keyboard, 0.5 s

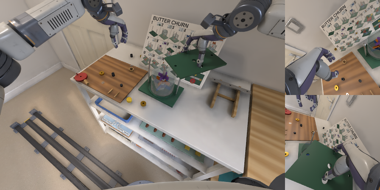R 203 303 453, -9 100 -2, -33 -1 94, 93, tips 16 -9 124, 24 100 126, 6 98 126, -10 43 56, -22 42 51. L -107 299 565, 0 100 0, -51 0 -86, 40, tips 15 -19 124, 24 -74 125, 6 -74 125, -10 -40 66, -21 -39 60. Base. Head -6 51. Camera 531, 0 77 64, 100 0 0

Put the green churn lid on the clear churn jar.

R> a56 w23 e35 j2 x15 L> x1
